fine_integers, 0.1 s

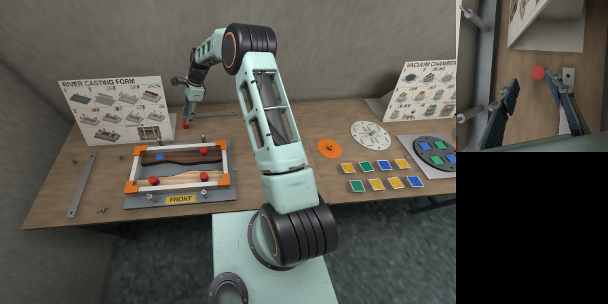R 603 276 929, -11 35 -93, 95 31 0, 54. Base. Head -5 58. Camera -11 129 1553, 53 -5 -85, -9 -100 0
60345,27625,92893,-16497,-22875,-3199,5351,0,0,0,-856,10111

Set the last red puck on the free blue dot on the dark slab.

58715,28212,93254,-13036,-25847,-1983,5348,-4,24,1,-849,10109
